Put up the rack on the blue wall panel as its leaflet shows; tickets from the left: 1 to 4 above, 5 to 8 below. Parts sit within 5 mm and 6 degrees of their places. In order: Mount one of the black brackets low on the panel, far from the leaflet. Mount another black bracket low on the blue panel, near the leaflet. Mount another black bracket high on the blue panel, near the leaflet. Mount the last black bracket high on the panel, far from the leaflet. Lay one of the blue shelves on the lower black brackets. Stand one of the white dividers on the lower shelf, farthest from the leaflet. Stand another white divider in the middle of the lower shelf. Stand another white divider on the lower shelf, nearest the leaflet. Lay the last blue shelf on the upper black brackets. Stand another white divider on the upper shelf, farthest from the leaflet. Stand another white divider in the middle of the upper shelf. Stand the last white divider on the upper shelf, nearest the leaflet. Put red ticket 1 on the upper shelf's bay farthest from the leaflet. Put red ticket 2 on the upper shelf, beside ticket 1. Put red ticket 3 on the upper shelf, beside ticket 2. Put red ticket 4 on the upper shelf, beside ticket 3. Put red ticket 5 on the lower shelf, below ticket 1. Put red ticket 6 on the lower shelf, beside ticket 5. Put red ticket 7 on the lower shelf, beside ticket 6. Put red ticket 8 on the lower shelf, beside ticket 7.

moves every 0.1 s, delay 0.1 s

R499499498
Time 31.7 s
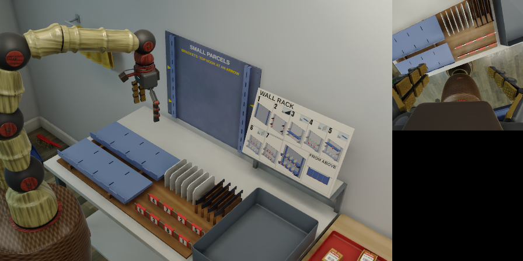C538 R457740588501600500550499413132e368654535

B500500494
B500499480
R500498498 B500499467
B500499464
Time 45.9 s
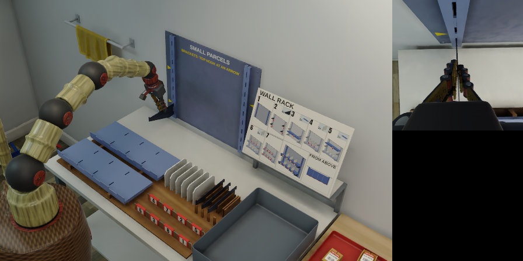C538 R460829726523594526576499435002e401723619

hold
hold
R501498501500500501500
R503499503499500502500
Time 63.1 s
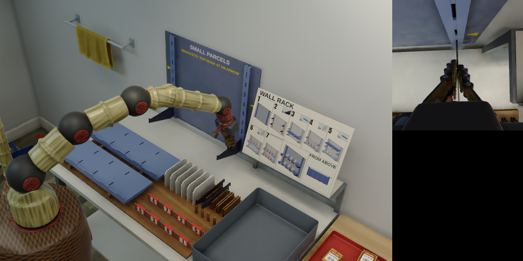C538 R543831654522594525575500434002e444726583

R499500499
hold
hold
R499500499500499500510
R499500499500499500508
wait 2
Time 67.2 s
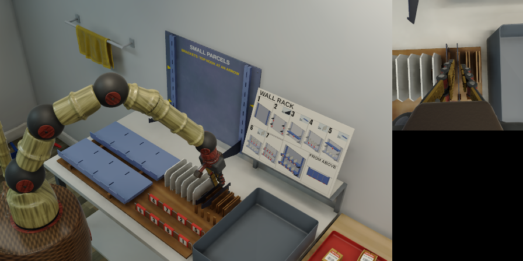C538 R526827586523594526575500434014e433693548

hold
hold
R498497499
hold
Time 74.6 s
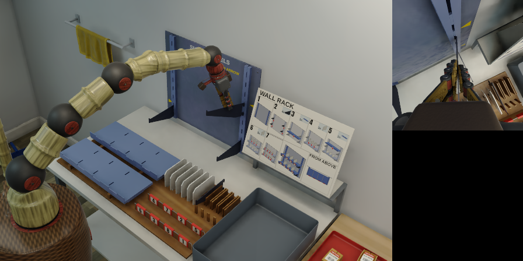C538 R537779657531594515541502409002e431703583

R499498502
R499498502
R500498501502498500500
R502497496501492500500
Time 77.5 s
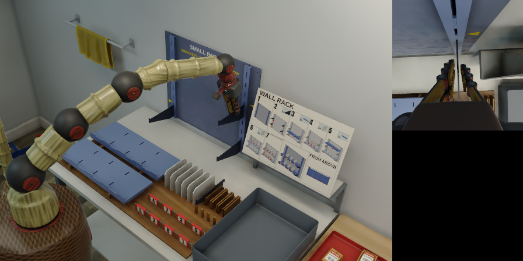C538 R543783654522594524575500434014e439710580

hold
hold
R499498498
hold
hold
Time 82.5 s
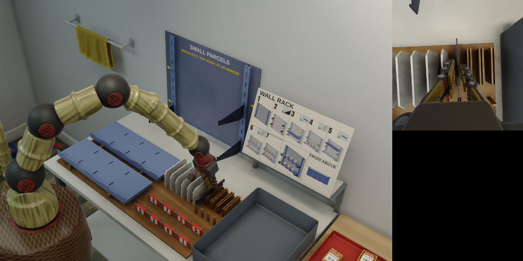C538 R520836592523594525575500434014e432696552

R498505499
R498502499
R499500499
hold
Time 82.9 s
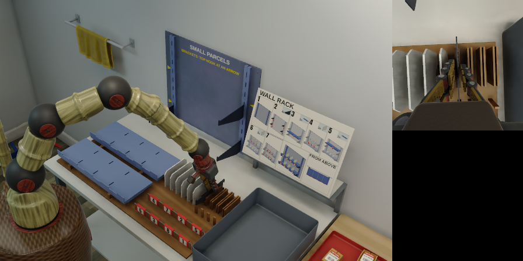C538 R520838592523594526575500434014e434698552

hold
R499498499500500500486
hold
hold
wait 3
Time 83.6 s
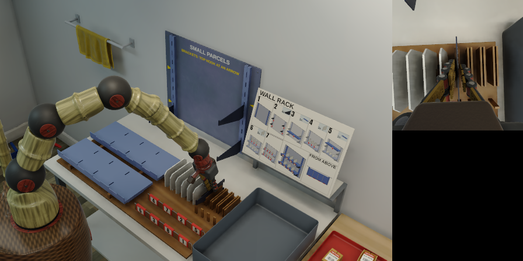C538 R520838592523594525575500434010e434698552

hold
hold
hold
hold
R499487499
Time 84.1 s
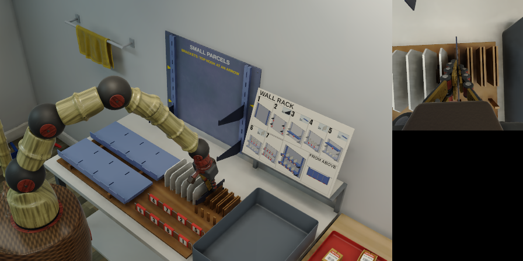C538 R520838592523594525575500434002e434698552

R499473499
R500457500
R500449499
R500446500
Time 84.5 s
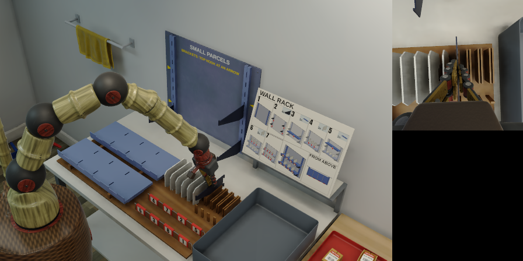C538 R519830592523594526575499434002e430693551

R499448501
R494453511500499500500
R487460523500497500500
R479472536500496500500
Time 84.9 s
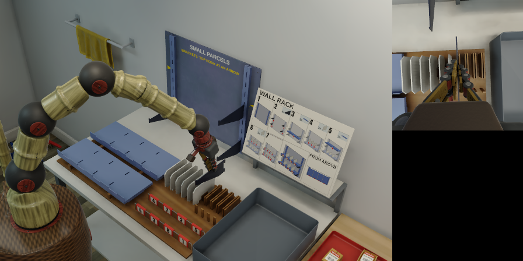C538 R519809594523594526575499434002e421682549

R474481544500495500500
R472485547500495500500
R472485547501495500500
R472486546501495500500
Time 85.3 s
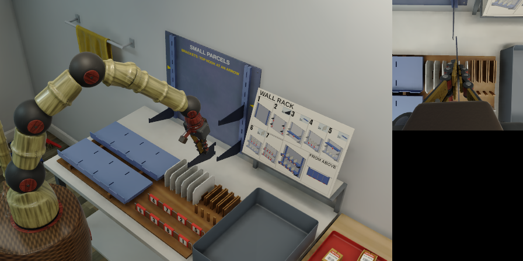C538 R509800611522594526579499439002e414678555

R472486545501494500500
R472485545501494500500
R472485546501495500500
R473485546501495500500
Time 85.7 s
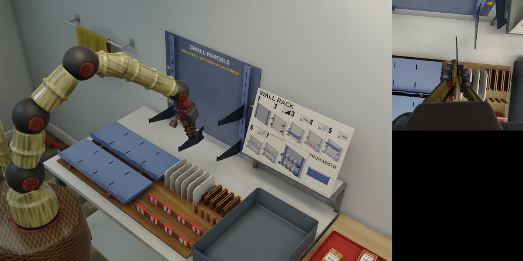C538 R497795631520594528584498445002e408676561

R473485546500494501500
R472486545500494501500
R472486546501495500500
R472486545501495500500
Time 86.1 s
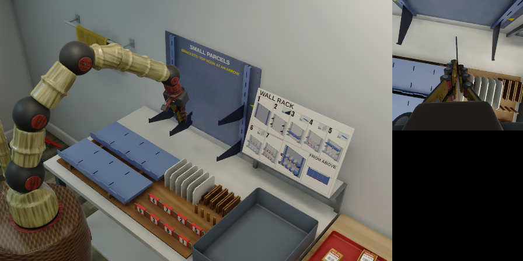C538 R486790651517594529588499452002e404676569

R472485545501495500500
R472486545501494500500
R473485546501494500500
R472486546501495500500
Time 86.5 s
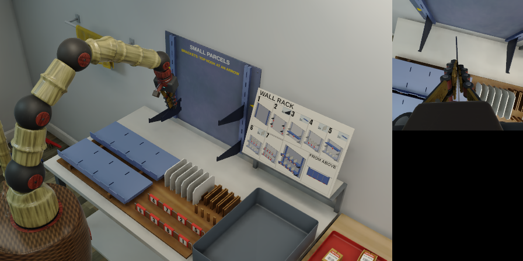C538 R474785671515594530591498459002e400678577

R473486546501495500500
R473486546501495500500
R476487544501495500500
R484489541501496500500
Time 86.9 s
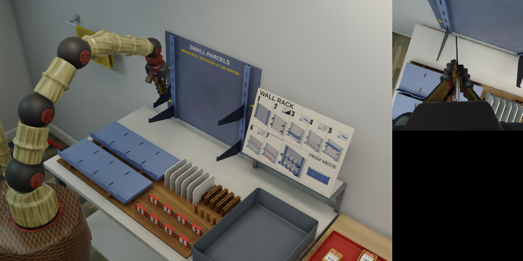C538 R463780691513594531594499465002e397682586

R494493536501497500500
R503496532
R509499529
R510499524
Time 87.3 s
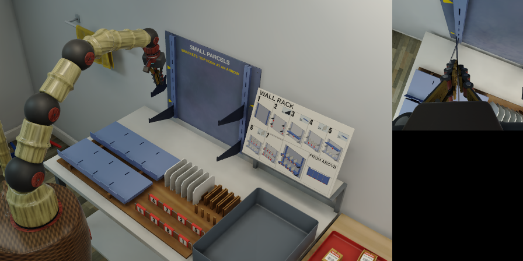C538 R459778708512594532595499470002e398690597

R509499519
R505498510
R501497502
hold
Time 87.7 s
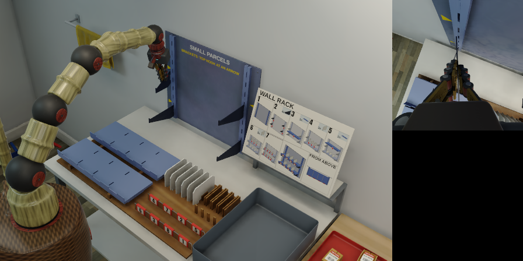C538 R463779717511594532595499469002e402698604

hold
hold
hold
hold
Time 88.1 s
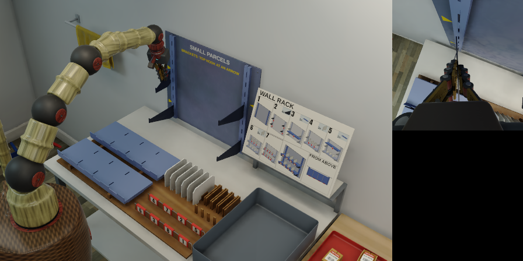C538 R463778717512594533595499469002e402698604

R500497498
hold
hold
R499498498
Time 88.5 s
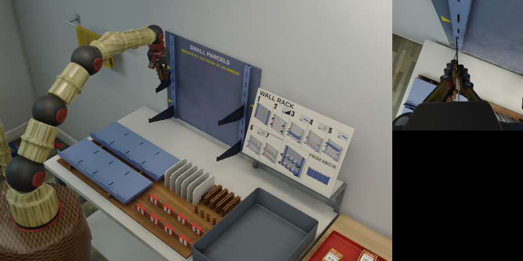C538 R463778717512594532595499469002e402698604

hold
R500498500
R502497503500499499500
R503497506
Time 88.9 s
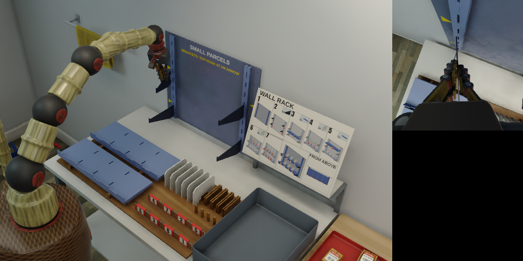C538 R464779717512594532595499470002e402698604

R503497506
R502498504501500500500
R502497503
R502497500
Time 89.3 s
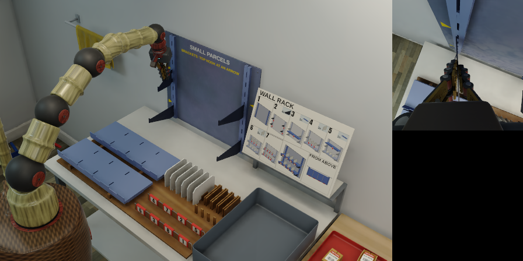C538 R465779720512594533595498470002e403702606

R502497499
R502497499
R503497499501501499500
R503497498501501498500
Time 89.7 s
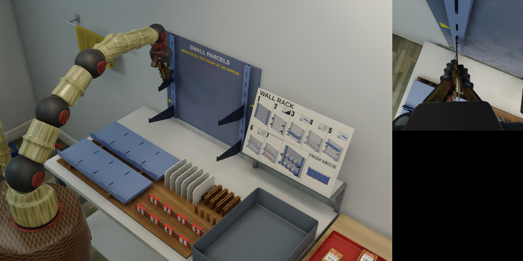C538 R466779720512594532596498471002e404703607

R503497498
R499497499500504499500
R494497502500512499500
R490497504500518499500
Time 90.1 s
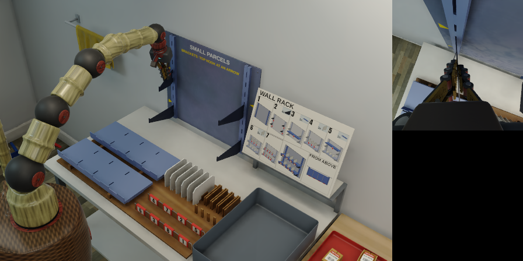C538 R466779720514594532594497467003e403703607

R488497506501520500500
R489497507501519501500
R489497508501519502500
R491497505501515502500
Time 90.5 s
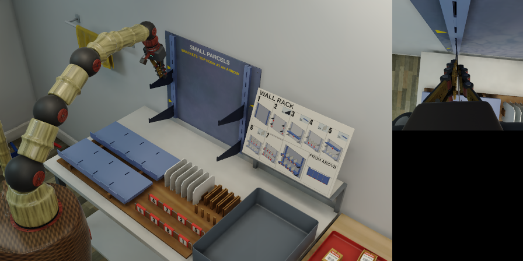C538 R461778724522594527581497442003e399703610

hold
hold
hold
R499497498
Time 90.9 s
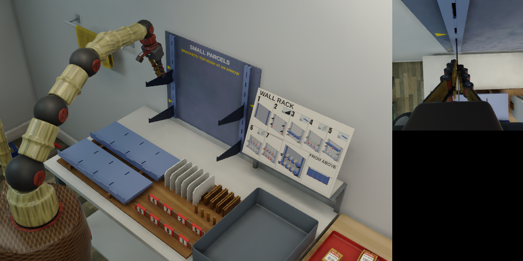C538 R460778725523594525575499434002e397705612

R500498500
R502498502500501501500
R503500502500501502500
R502503500
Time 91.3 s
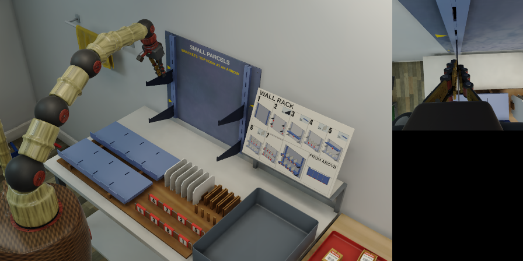C538 R460778726523594525575500434002e398706613

R500505498
R499505499
R499505499
R500502499
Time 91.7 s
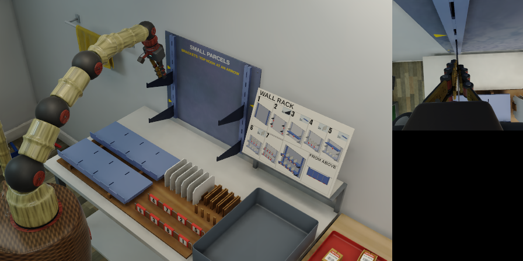C538 R461781726522594525575500434002e399708614

hold
hold
R500500498500500500510
R500500499500500500508
hold
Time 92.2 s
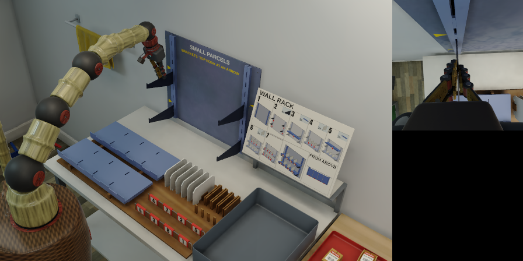C538 R461781726522594525575500434002e399709614

hold
hold
R498496496
hold
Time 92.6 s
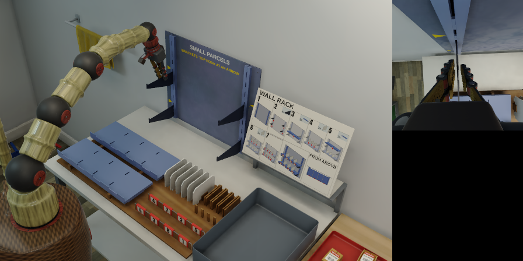C538 R461782727522594525575500434014e399709615

hold
hold
hold
hold
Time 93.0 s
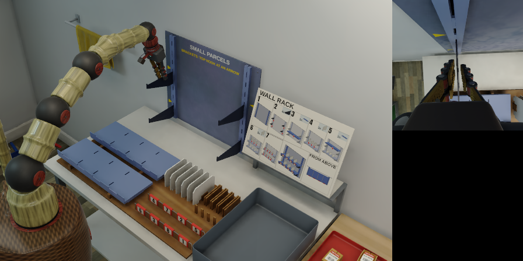C538 R461782727522594525575500434014e399709614

hold
hold
R498496497
R498496496
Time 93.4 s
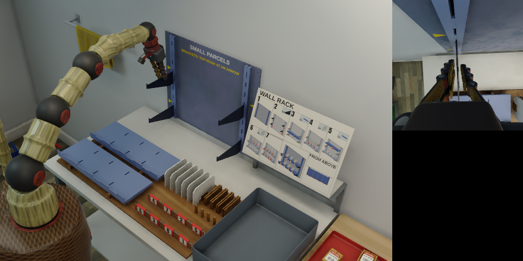C538 R461782727522594525575500434014e399709614

hold
hold
hold
R497487496
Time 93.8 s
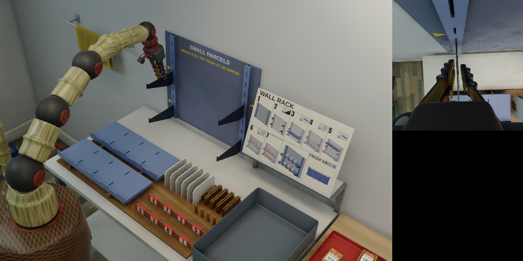C538 R461781726522594525575500434014e399708614

R493475492
R485466483501497500500
R478469474501493500500
R471481466502488500500
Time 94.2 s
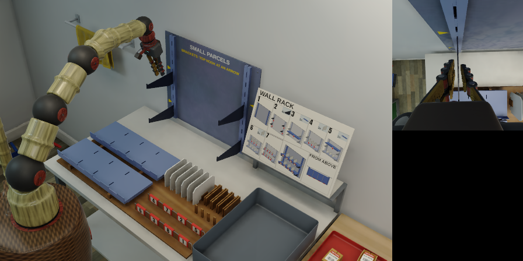C538 R457773722521594526577501436014e397701610

R466494461502485500500
R464503458502484501500
R464503458502483501500
R467508459502482501500
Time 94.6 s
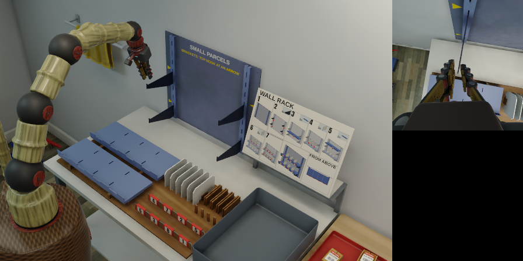C538 R443771706515593534589502454014e388682593

R472513462502481501500
R478520466502480501500
R483524471503480501500
R487528474503481501500
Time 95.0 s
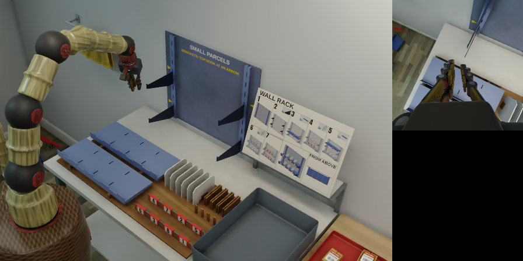C538 R432778691505591540598503481014e384673579

R488529475502481501500
R488529474502480500500
R488528474503480500500
R488528473503480501500
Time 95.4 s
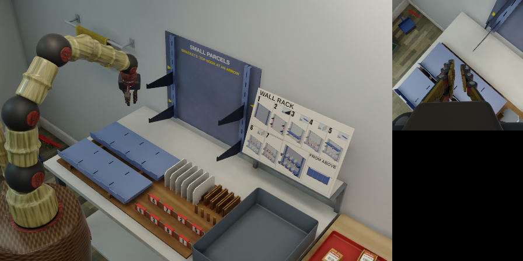C538 R427791682493590543600504509014e385674575

R488528474503480501500
R488529474503480500500
R488529475503481500500
R488528475503481500500
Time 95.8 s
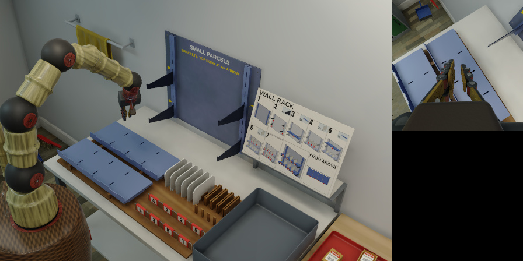C538 R422804671480588543593503537014e388677573

R488529474503480500500
R488529473503480500500
R488529474503481500500
R489532477503483500500
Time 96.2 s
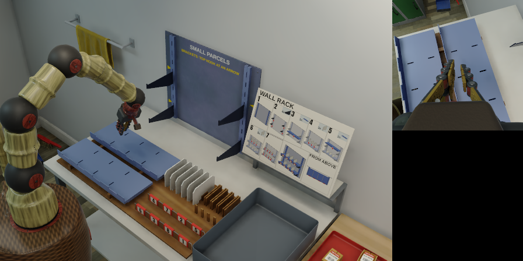C538 R417817661468586539579501561014e393683574

R491535480502485500500
R494532486501490500500
R497525493
R498513497500499500500
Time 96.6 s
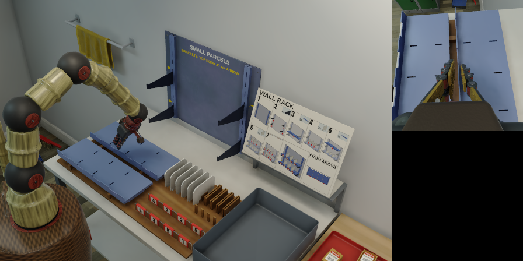C538 R414831654461585535566500575014e398691577

hold
hold
hold
hold
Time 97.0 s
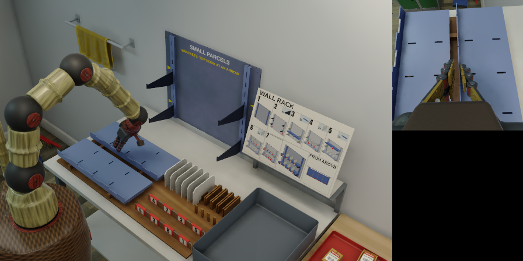C538 R414833654461585535566500575014e399693579

R500499500
R501499501
hold
hold
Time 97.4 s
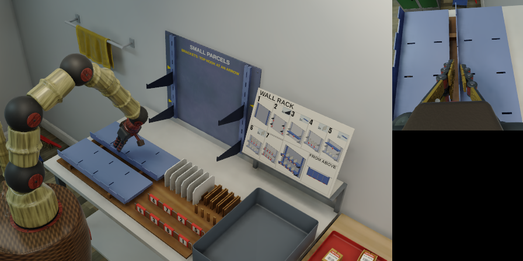C538 R414834655461585535566500575014e399693579

hold
R499507498
R500516499
R500520499501500500500
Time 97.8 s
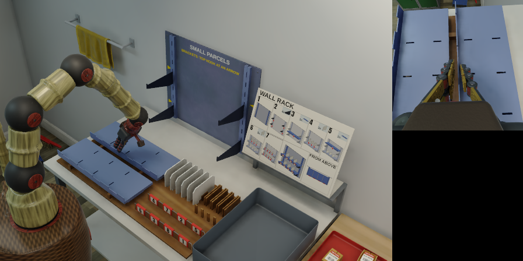C538 R414836654461585535566500575014e400694579

R500518499
R499512497
R499506498
hold
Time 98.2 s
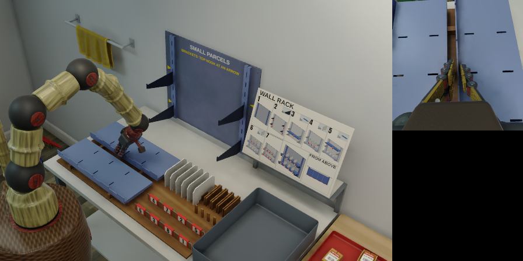C538 R415843655460585535566500575014e402699582

R499500498
R500499499500500500486
hold
R500498499
